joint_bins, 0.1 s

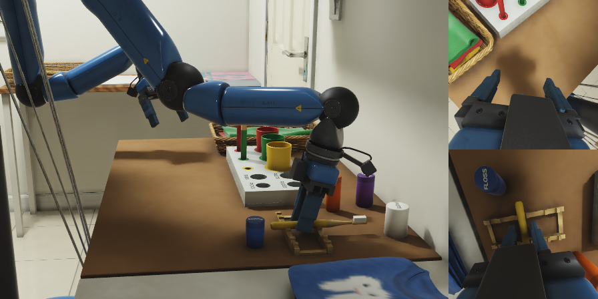R joints 60 34 60 -8 -106 148, 308 -667 29, -22 13 -97, 49 87 0, 33. L joints -28 -3 121 27 -94 -45, 377 -58 106, 8 -57 -82, -99 -15 1, 94. Torso joints 657. Base. Camera -384 -1379 447, 56 78 -27, 81 -58 0

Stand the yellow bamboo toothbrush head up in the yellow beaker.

128 129 126 128 129 128 89 128 128 128 128 128 128 254 128 128 128 128
